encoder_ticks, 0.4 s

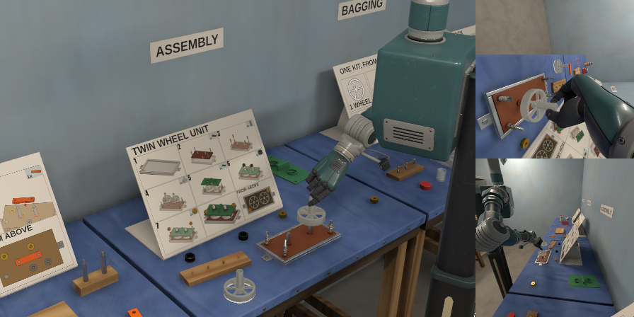R joints 21 70 -76 132 25 -22 -33, 304 -89 119, 54 10 -83, -17 99 0, 4, tips 16 33 124, 16 60 125, 7 45 63, -10 43 56, -22 42 51. Torso joints 843. Base. Camera -258 1300 980, 44 -78 -45, -87 -50 1
2287,2840,1183,3548,2332,1800,1674,4,16,33,124,16,60,125,7,45,63,-10,43,56,-22,42,51,843,0,0,2048

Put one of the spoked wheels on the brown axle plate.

2276,2832,1186,3538,2317,1800,1676,0,17,44,121,18,49,121,7,45,63,-11,43,56,-21,42,51,843,0,0,2048
